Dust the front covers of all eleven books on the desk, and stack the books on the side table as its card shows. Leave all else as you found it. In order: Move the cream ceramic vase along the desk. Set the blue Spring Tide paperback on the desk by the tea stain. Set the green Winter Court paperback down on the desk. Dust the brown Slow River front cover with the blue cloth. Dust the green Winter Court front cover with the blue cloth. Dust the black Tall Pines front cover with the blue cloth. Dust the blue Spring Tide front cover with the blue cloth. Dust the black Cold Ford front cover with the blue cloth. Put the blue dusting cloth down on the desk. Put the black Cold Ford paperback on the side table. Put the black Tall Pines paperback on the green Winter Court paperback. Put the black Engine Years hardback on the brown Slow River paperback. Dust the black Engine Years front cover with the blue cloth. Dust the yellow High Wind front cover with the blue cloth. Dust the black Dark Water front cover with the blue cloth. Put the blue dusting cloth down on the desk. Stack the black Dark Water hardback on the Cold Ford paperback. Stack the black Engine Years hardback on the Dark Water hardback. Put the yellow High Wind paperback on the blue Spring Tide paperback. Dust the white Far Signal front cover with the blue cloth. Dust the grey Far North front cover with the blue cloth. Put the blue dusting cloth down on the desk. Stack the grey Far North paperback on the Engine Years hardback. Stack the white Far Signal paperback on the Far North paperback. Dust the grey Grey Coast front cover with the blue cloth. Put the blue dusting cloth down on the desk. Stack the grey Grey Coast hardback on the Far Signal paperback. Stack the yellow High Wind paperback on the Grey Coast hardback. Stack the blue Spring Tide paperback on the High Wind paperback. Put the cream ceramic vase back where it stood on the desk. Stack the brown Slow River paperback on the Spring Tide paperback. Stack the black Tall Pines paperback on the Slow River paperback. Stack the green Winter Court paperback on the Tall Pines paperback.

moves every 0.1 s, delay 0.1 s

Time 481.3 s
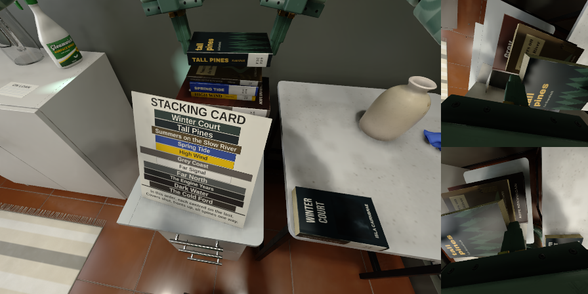C552 R531547354484599502598516491000e568515290 L485548357516599499598484492000e426511307 E509552

B505509493
B505508494
B505507495
B504507495
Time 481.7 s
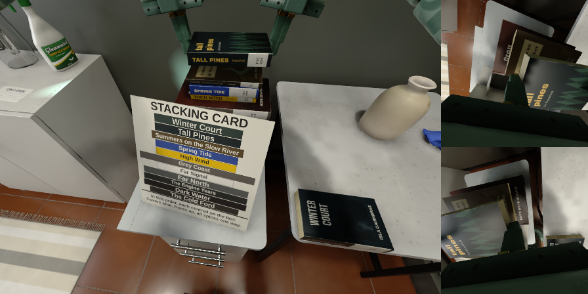C552 R531547354484599502598516491000e568515290 L485548357516599499598484492000e427511307 E509552

B503507495
B503506496
B503504497
B502503497
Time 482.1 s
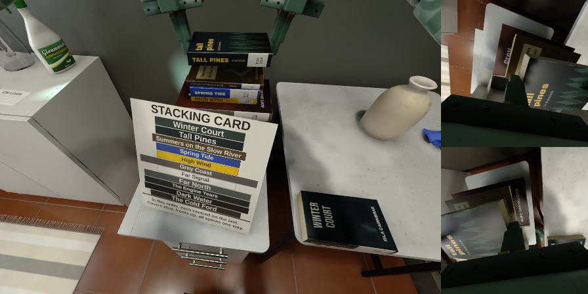C552 R531547354484599502598516491000e568515290 L485548357516599499598484492000e427511307 E509552

hold
B500501499
hold
B501502499
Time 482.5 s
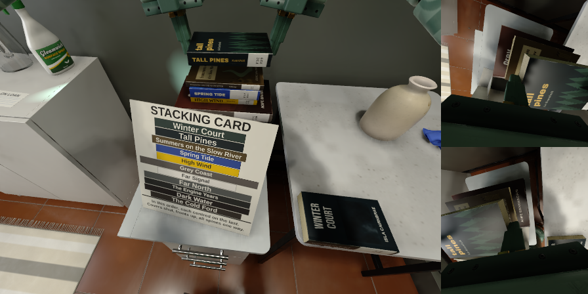C552 R531547354484599502598516491000e568515290 L485548357516599499598484492000e426511307 E509552

B502504498
B503506496
B504507495
B505508494
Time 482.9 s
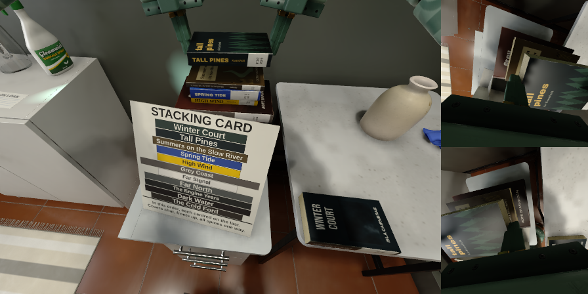C552 R531547354484599502598516491000e568515290 L485548357516599499598484492000e426511307 E509552

B505508494
B505508493
B504508494
B504508494
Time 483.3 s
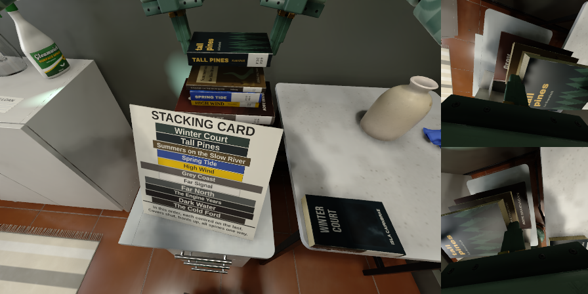C552 R531547354484599502598516491000e568515290 L485548357516599499598484492000e426511307 E509552

B504507495
B503505497
hold
hold
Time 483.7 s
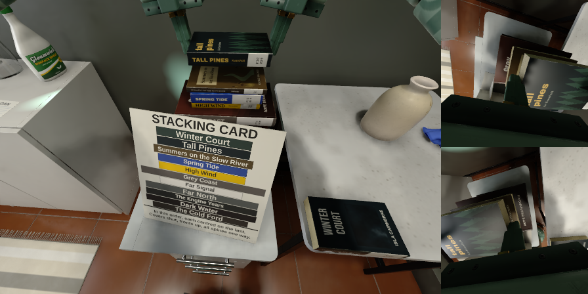C552 R531547354484599502598516491000e568515290 L485548357516599499598484492000e426511307 E509552

hold
hold
hold
R491502498 L507502496
